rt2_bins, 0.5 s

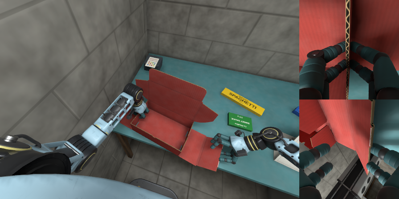R 380 -221 869, -22 68 -70, -34 -72 -60, 57, tips 19 -36 119, 19 37 119, -19 38 119, -19 -37 119. L 475 184 843, 9 -7 -99, 21 98 -5, 0, tips 18 6 130, 19 -6 129, -19 -7 129, -19 6 128. Base. Head 17 54. Camera 119 18 1513, 57 18 -80, 30 -95 0

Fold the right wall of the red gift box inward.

0 135 146 146 132 124 96 127 128 128 128 128 128 128 128 127 128 128 128 128 128 128 128 128 128 128 255 128 128 128 128 128 128 128 128 128 128 128 128 128 128 128 128 128
